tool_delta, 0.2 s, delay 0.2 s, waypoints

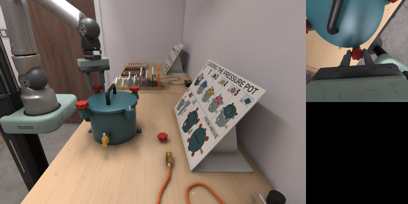R -234 229 640, -1 100 0, -83 0 -56, 37. Base. Camera 396, 0 42 91, 100 -1 0

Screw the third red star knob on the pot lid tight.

R501501499500499603494 B500500500
